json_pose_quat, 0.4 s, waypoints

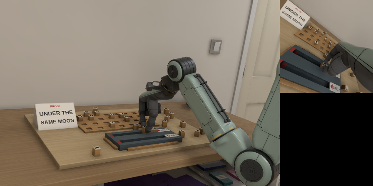R 539 57 60, 4 -2 -100, 98 -18 4, 5, tips 20 39 149, 22 71 151, 8 54 76, -14 52 67. Camera -211 729 398, 75 -62 -22, -61 -78 12
{"arm": {"position": [0.539, 0.057, 0.060], "rotation": [0.017, 0.769, 0.638, 0.008], "gripper": 0.005, "thumb": [0.020, 0.039, 0.149], "index": [0.022, 0.071, 0.151], "middle": [0.008, 0.054, 0.076], "ring": [-0.014, 0.052, 0.067]}}

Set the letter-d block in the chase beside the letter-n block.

{"arm": {"position": [0.538, 0.053, 0.055], "gripper": 0.006, "thumb": [0.020, 0.038, 0.149], "index": [0.022, 0.072, 0.150]}}
